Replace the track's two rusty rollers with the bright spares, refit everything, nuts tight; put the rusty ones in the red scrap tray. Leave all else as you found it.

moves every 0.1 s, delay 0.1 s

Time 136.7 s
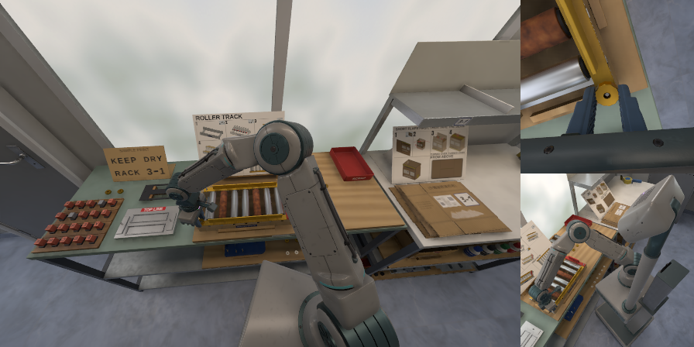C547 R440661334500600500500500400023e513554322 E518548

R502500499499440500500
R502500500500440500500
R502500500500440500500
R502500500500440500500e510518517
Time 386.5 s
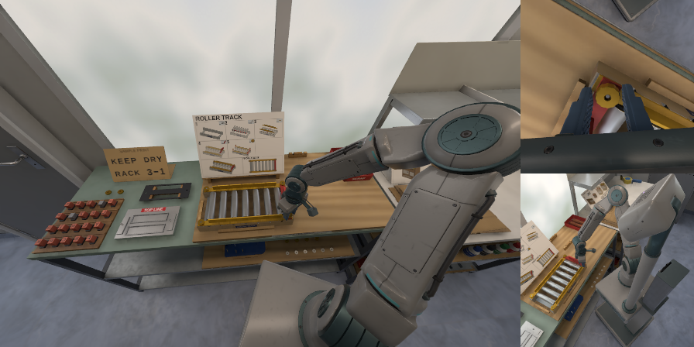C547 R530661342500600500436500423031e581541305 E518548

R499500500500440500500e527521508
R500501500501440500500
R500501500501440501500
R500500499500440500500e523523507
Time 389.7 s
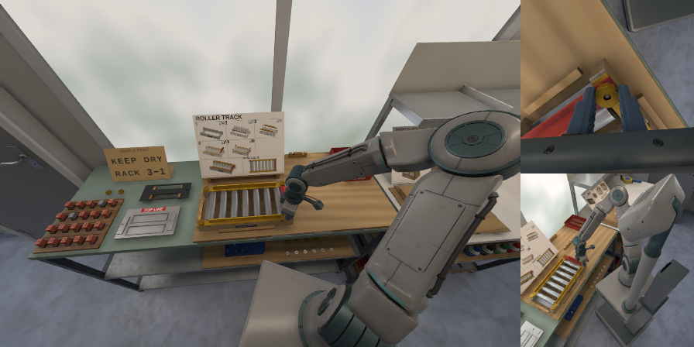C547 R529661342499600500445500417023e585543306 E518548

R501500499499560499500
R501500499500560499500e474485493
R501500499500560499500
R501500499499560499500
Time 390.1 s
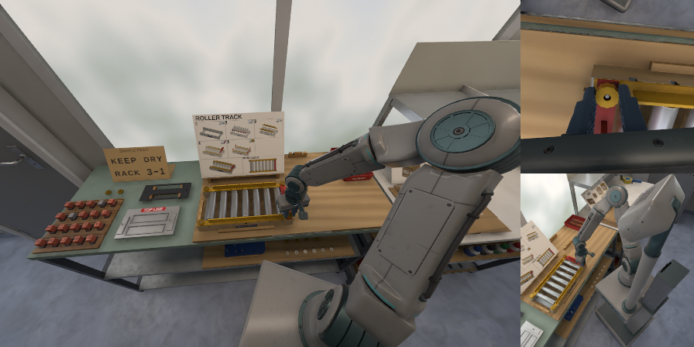C547 R529661342500600501400500495023e572535303 E518548

R501500499499561500500
R501500499499560500500e478491495
R501500499500560499500
R501500499499560499500
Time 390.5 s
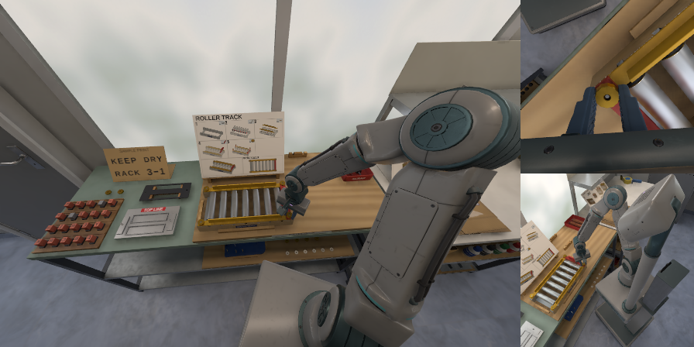C547 R529661342499600500429499571023e562531301 E518548

R501500499499561499500e481495496
R500500500500555500500
R500500500500544500500
R500500500500529500500
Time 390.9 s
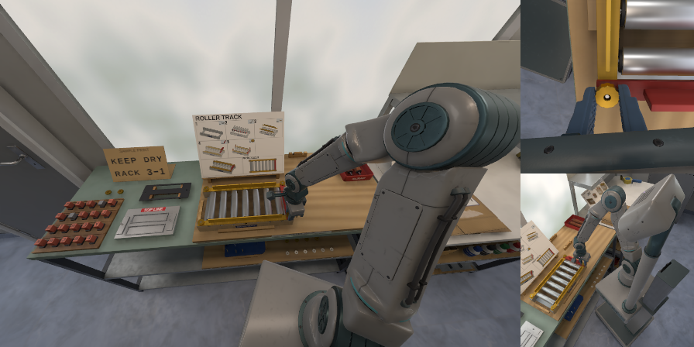C547 R529661342500600500497500600023e555529299 E518548

R500500500500514500500
hold
hold
R500500500500498500510
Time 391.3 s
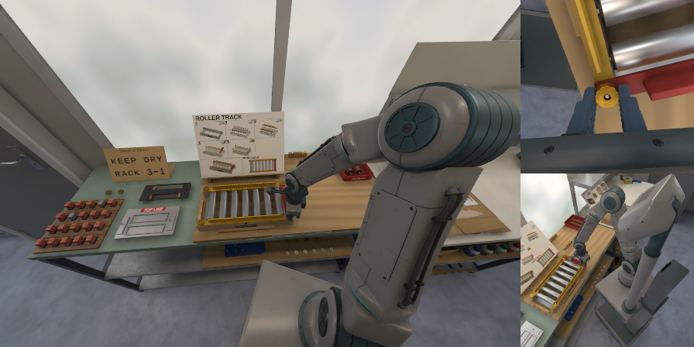C547 R529661341500600500509500600023e554529299 E518548

R500500500500495500508
R500500500500485500500
R500500500500473500500
R500500500500458500500e515504504
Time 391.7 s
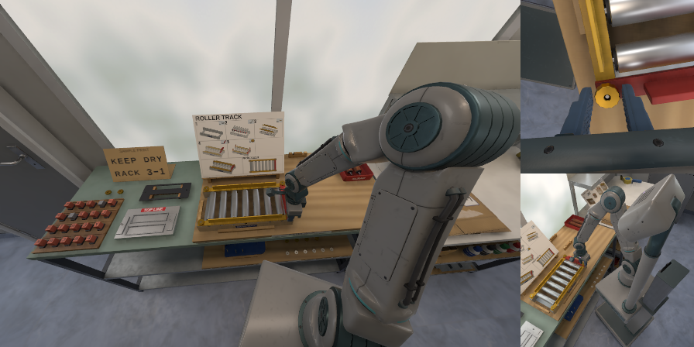C547 R529661342500600500490500599031e555529299 E518548

R501500500500447500500
R501500500500441500500
R500500500500440500500e522507505
R499500500500440500500
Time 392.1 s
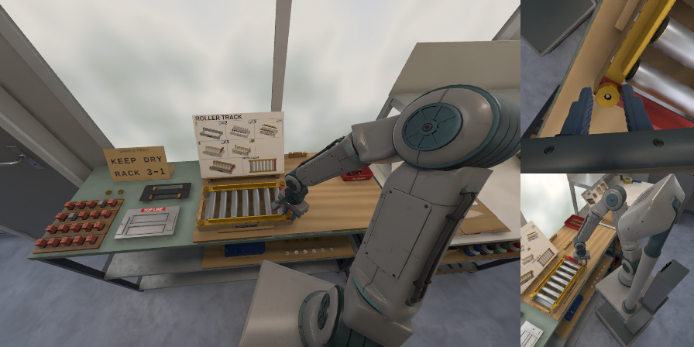C547 R530661342500600500423500564031e563531301 E518548

R500500500500440500500
R500500500500440500500e526511506
R500500499500440500500
R501500500500440501500
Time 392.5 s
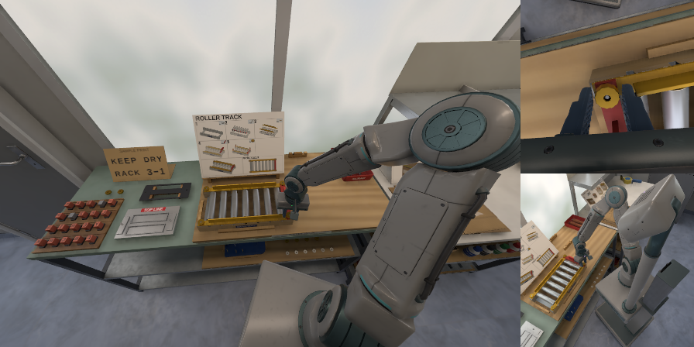C547 R529661342500600500401500486031e573536303 E518548

R500500500500440501500
R500500500500440500500e528518508
R500500500500440500500
R500501500500440500500
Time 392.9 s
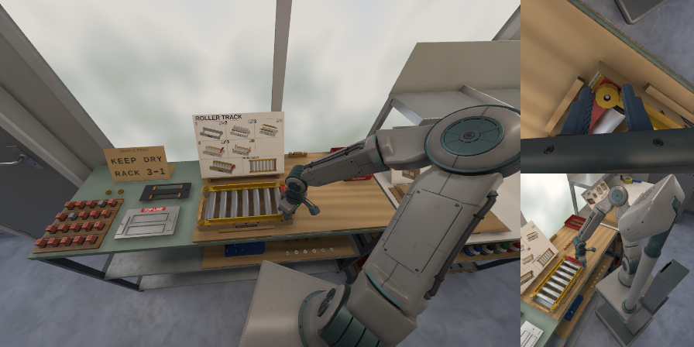C547 R530660342500600500436500423031e581540305 E518548

R500500500500440500500e525521508
R499500499501439500500
R500500500501440501500
R500501499500440501500e521523507
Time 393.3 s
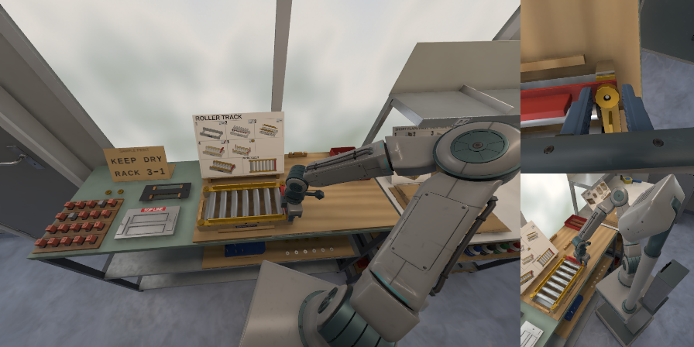C547 R529661341500600500515500401031e591549308 E518548

R500500500500440500500
R500500500500439500500e519524507
R500500500501440500500
R500500500501440500500e516523506
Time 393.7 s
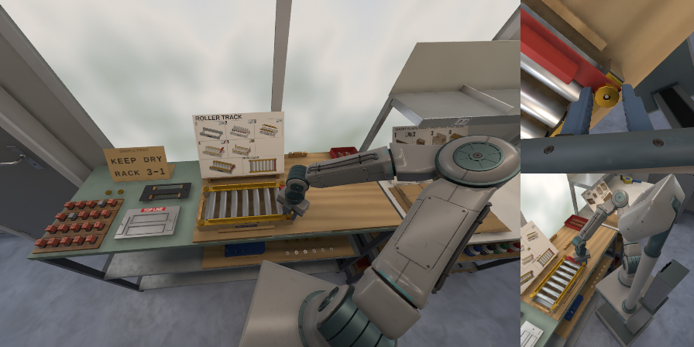C547 R530661342500600500588500453031e601560311 E518548

R500500500500440500500
R500500500500440500500
R500501500500441500500e512521505
R499500499500450501500
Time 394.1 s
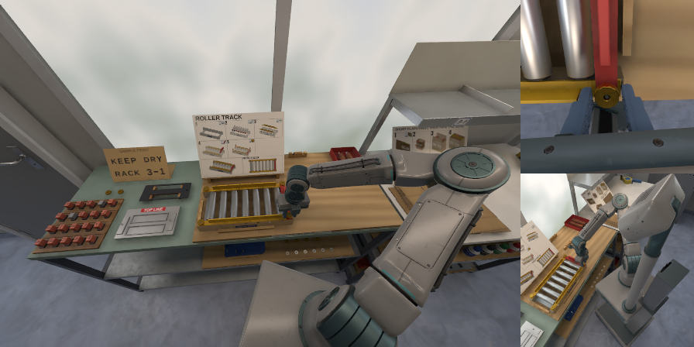C547 R530661342500600500594500533031e606568314 E518548

R500500500500462501488
R500500501500480500500
R499500500500496500500
R500500500500514500500
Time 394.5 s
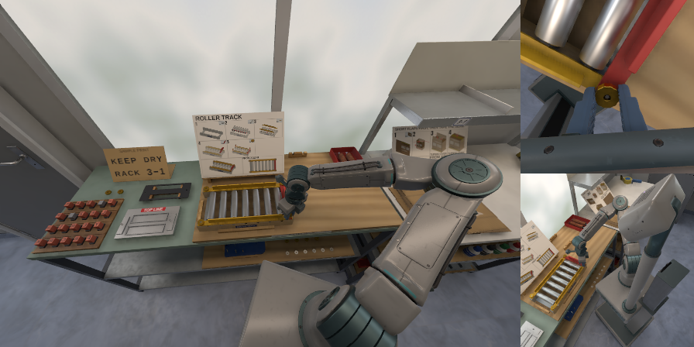C547 R530661342500600500578500563023e608572314 E518548

R500500500500528500500e496492498
R500500500500543500500
R500500500500553499500e491483497
R500500500500559499500
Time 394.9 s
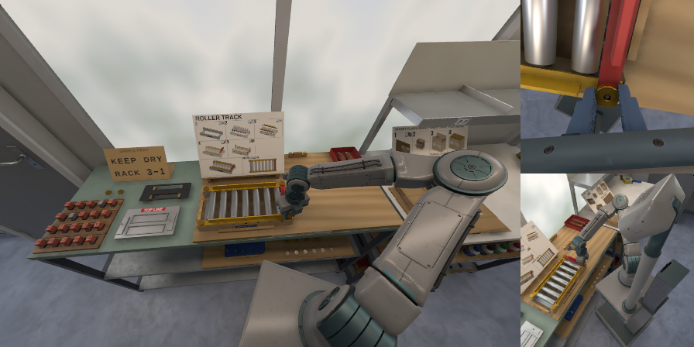C547 R529661342500600500599500515023e605567313 E518548

R500500500499560500500
R500500500499561500500e486478495
R500500500499561499500
R500500500500560499500e483479495
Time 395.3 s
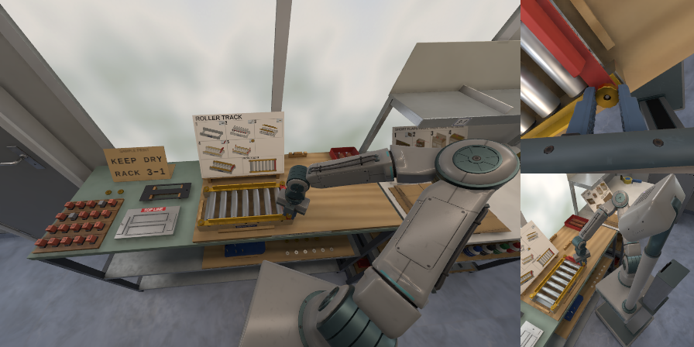C547 R529661342499600500577501436023e599558311 E518548

R501500500500560499500
R501500500500560499500
R501500500499560499500e478478494
R501500500499560500500
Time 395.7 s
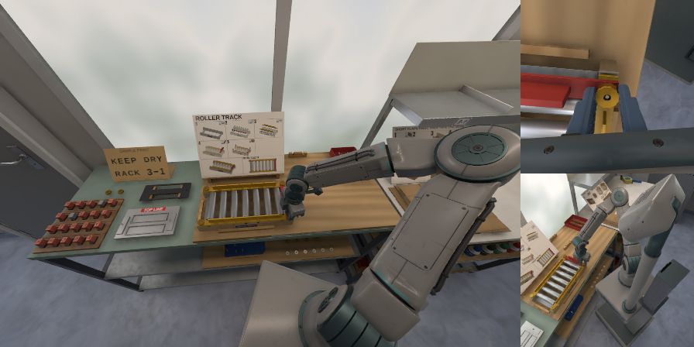C547 R529661342500600500505500400023e591549309 E518548

R501500500499561500500e477480494
R501500500499561499500
R501500499499561499500e475482494
R501500499499560499500
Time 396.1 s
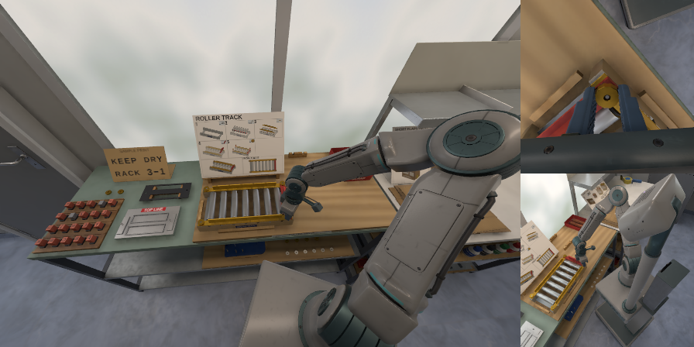C547 R529661342500600500429500430023e582541306 E518548

R501500499500560499500
R501500499500560499500e474485493
R501500499499560499500
R501500499499560500500
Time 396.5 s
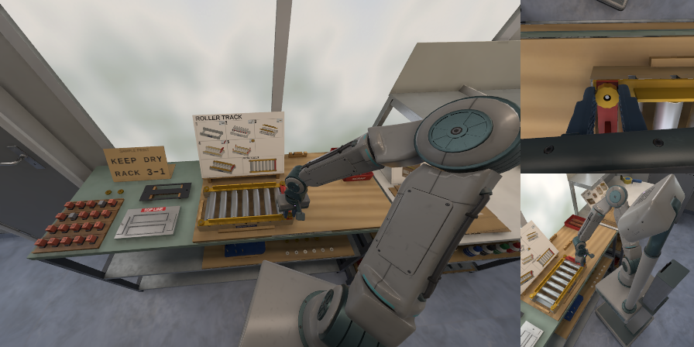C547 R529661342500600500400500506023e572535303 E518548

R501500499499560500500
R501500500500560499500e476491495
R501500500500560499500
R501500500499560499500
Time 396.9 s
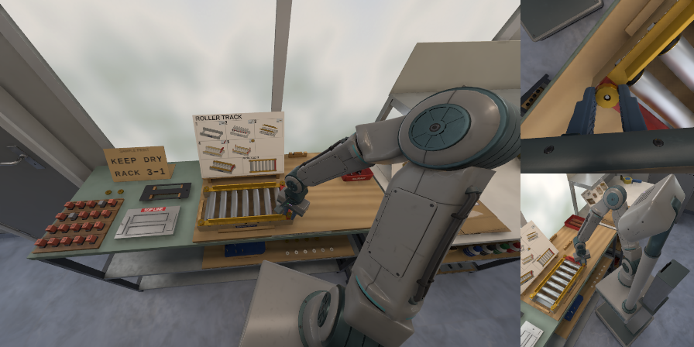C547 R529661342500600500429500571023e564532301 E518548

R501500500499559500500
R501500500500550500500
R501500500500538499500e489497498
R501500500500521499500
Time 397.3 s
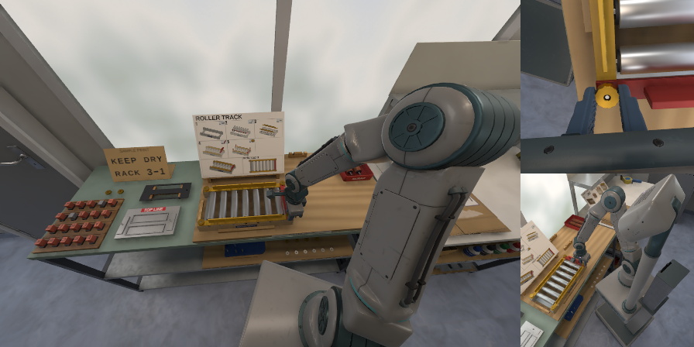C547 R530661342500600500502500600023e555529300 E518548

hold
R501500500500501500500
hold
hold
R501500500500498500510
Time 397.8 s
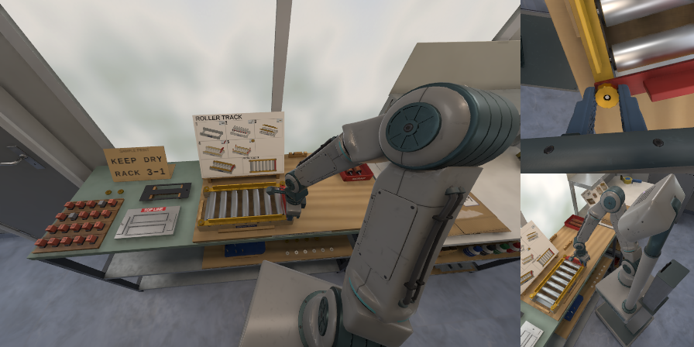C547 R530661341500600500509500600023e555529300 E518548

R501500500500495500508
R500500500500486500500
R499500500500476500500
R499500500500462500500
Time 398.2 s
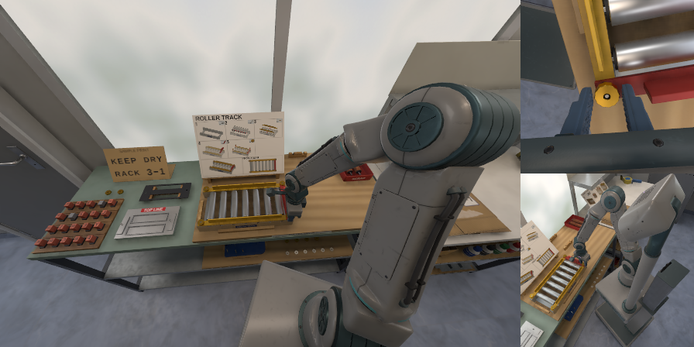C547 R530661342500600500492500600031e556530300 E518548

R500500500500451500500
R500500500500445500500e520506504
R500500500500444500500
R500500500500444500500
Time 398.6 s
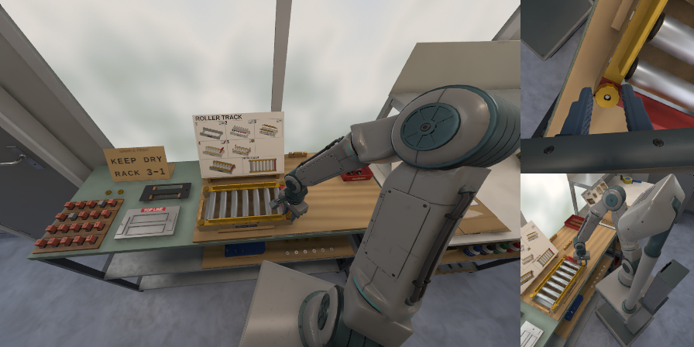C547 R530661342500600500435500576031e561531301 E518548

R500500500500444501500e523508505
R500500499500444501500
R501500500500444500500e526511506
R500500500500444500500
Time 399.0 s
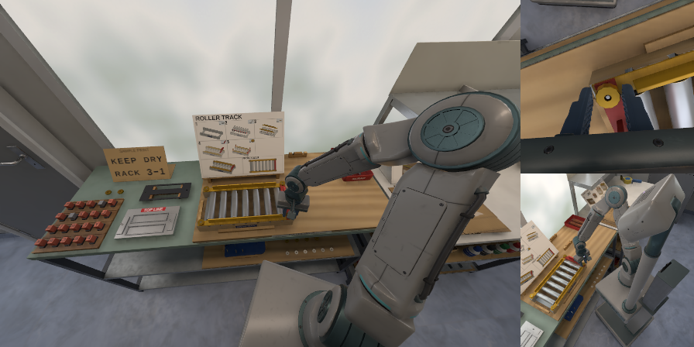C547 R530661341500600500400500509031e569534303 E518548

R499500500500444500500
R500500500500444500500e525515506
R500500499500444500500
R500500500500444501500
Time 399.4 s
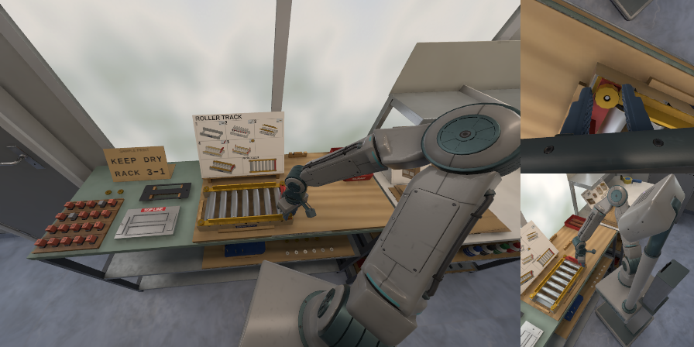C547 R530661342500600500423500436031e579539305 E518548

R500500500500444501500e525519507
R500500500501444500500
R500500500501443500500
R500500500500443500500e521522507
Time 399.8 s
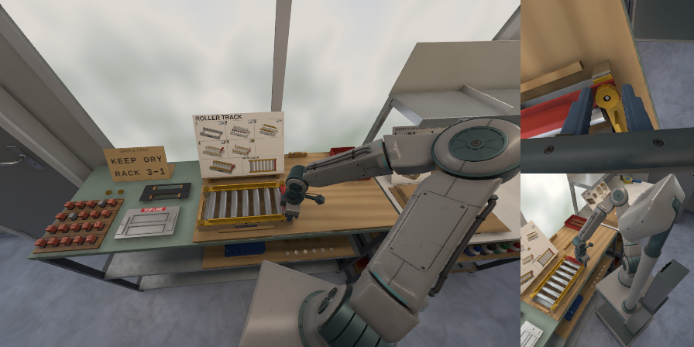C547 R530661341500600500500500400031e591548308 E518548

R500500500500444500500
R500501500500444500500
R499500499500444501500e517522507
R499500500500444501500
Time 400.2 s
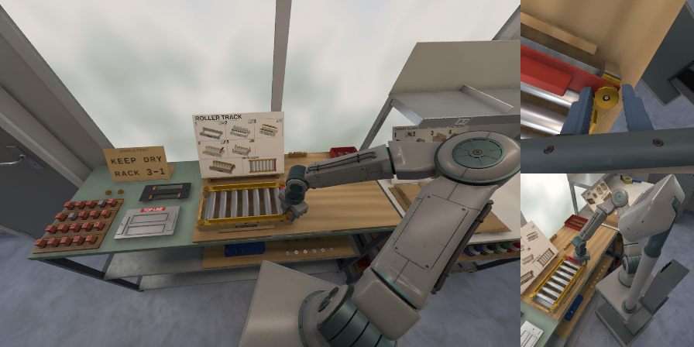C547 R529661341500600500571500429031e599557311 E518548

R501500501501446501500
R500500500501454500500e511517504
R500500499500466500469
R500500500500483500500
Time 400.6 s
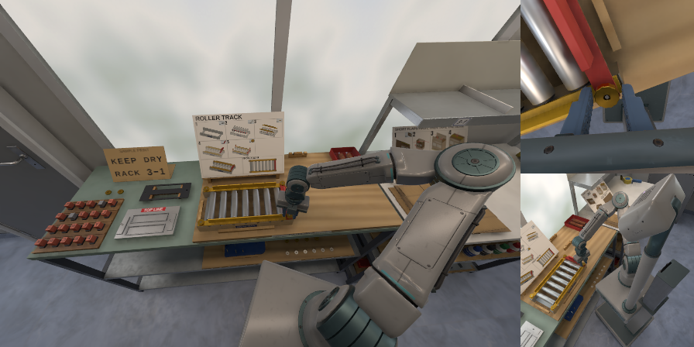C547 R529661342500600500598500481031e603563312 E518548

R500500500500498500500
R500500500500513500500
R500500500500525500500
R500500500500539499500e491487498
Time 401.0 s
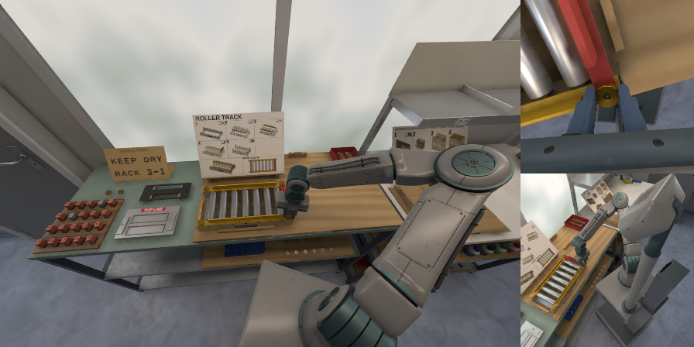C547 R529661341500600500598500479023e603564312 E518548

R500500500500550499500
R501500500500556499500
R501501500499557499500e483479495
R501500500499557500500
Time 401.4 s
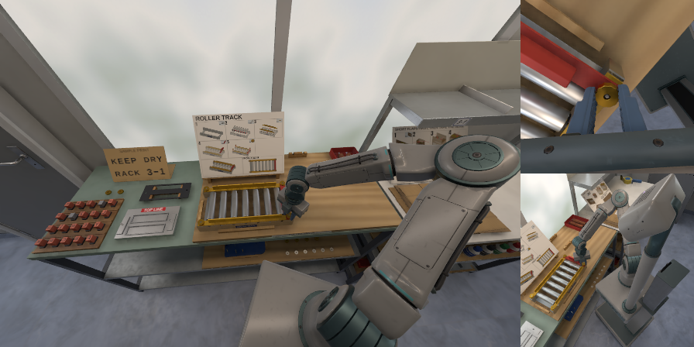C547 R529661342500600501555501416023e597555310 E518548

R501500500499557500500e481480495
R501500500499558499500
R501500500499558499500e478480494
R501500500499557499500
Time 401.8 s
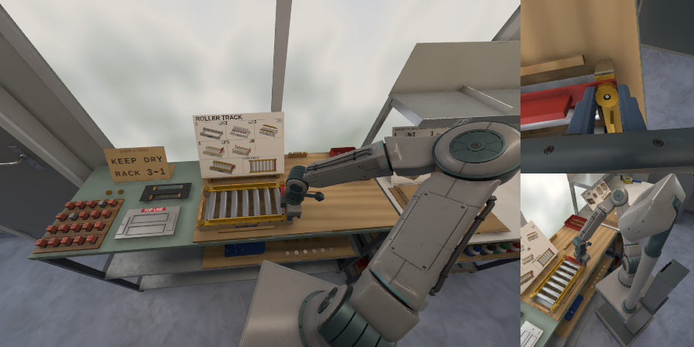C547 R529661342499600501478500402023e589547308 E518548

R501500499499557499500
R501500499499557499500e476483494
R501500499499558499500
R501500499499557500500
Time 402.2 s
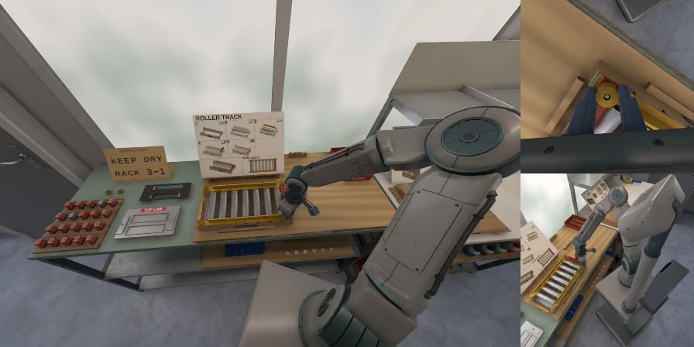C547 R529661342500600501421500439023e582541306 E518548

R501500499499556500500e477486495
R501500499499551500500
R501500499499544500500
R501500499499537500500
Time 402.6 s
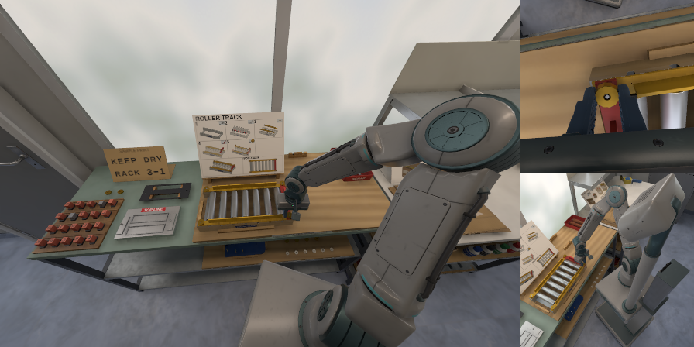C547 R529661342500600501401500515023e570535303 E518548

R501500499499532500500
R501500499499527500500e492497498
R500500499499522500500
R500500499499517500500
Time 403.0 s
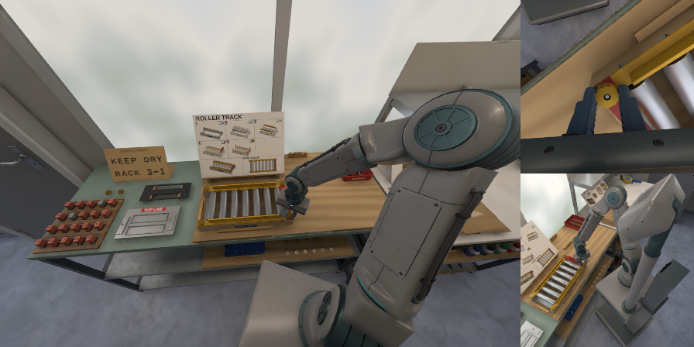C547 R529661342500600500414499551023e566533302 E518548

R500500499500512500500
R500500499500507500500
hold
hold
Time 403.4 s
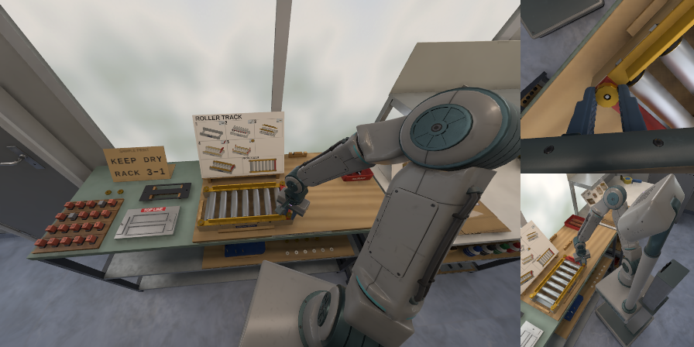C547 R530661342500600501420499561023e565532301 E518548

R500500499499507500500
R500500499499514500500
R500500499500518500500
R500500499500518500500
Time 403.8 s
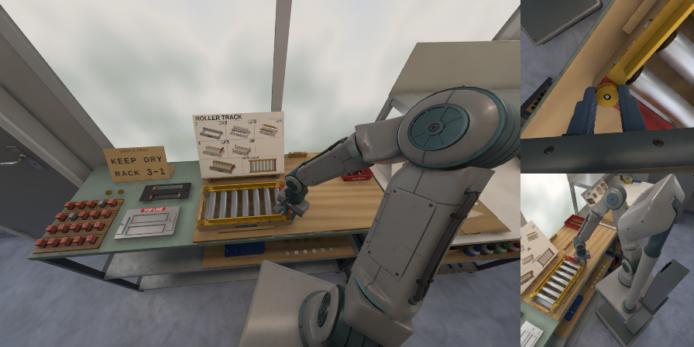C547 R529661342500600500430499572023e563532301 E518548

R500500499500512500500
hold
hold
R500500499500502500510
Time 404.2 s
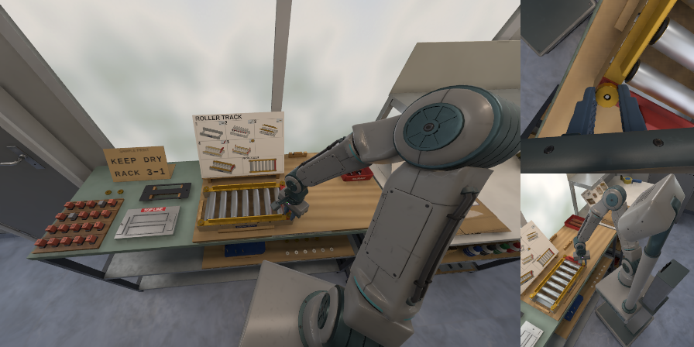C547 R529661342500600501437499578023e562531301 E518548

R500500499500502500509
R500500500
hold
R500498501
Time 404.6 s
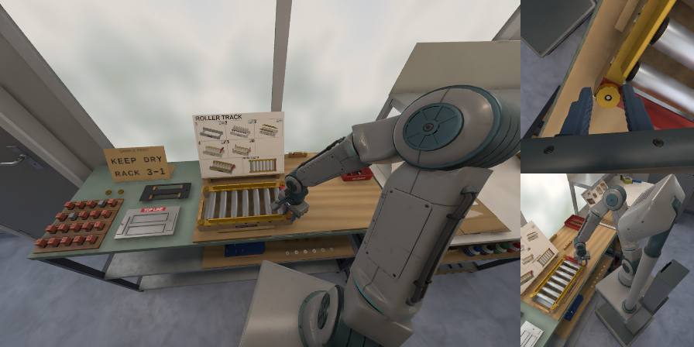C547 R529661341500600501439499579032e561531301 E518548

R500490500e505497494
R500480500500499500500e505493485
R502468500500496500500
R504459502500491500540
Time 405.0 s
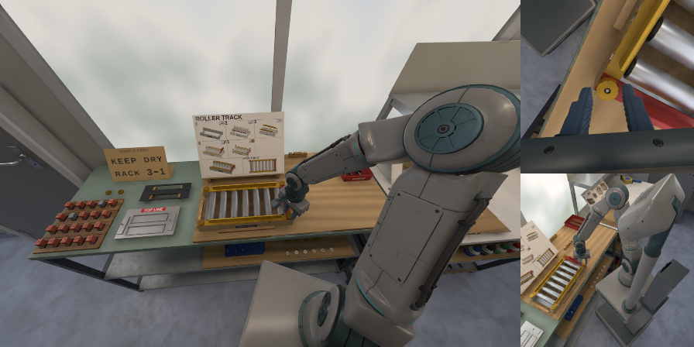C547 R530654341500600501437499578032e563528295 E518548

R515456506500479500540
R528459512500465500540
R542470518499453500539e529501483
R548481521500447500500e541510494
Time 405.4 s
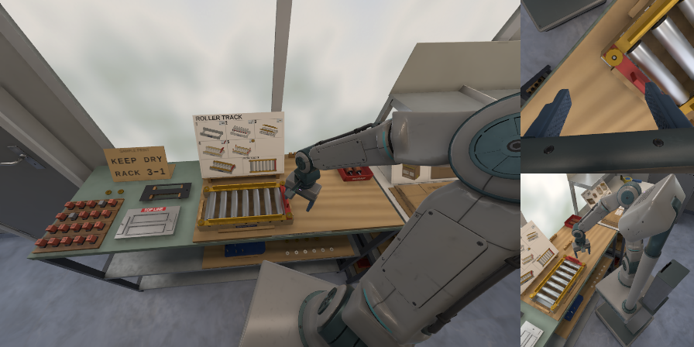C547 R539638346500600501411500545110e568524283 E518548

R546490520500446500500e546515500
R540492517500450500500e542516501
R530494513500462500500e533514501
R523496510500475500500e523511500
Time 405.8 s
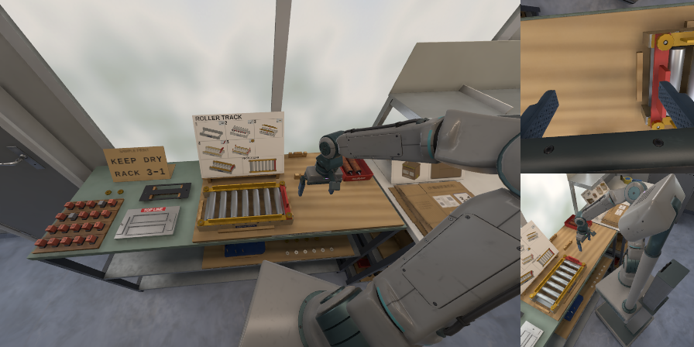C547 R554634352499600500401499484110e581529283 E518548

R513498505500488499500e512506500
Re504502500
hold
hold
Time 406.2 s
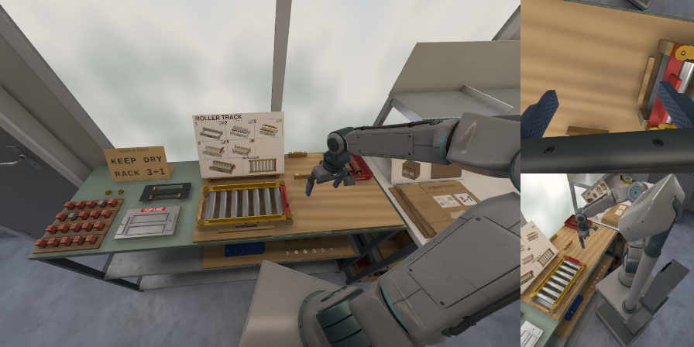C547 R559634354500600500405500469110e587532283 E518548

hold
hold
hold
hold
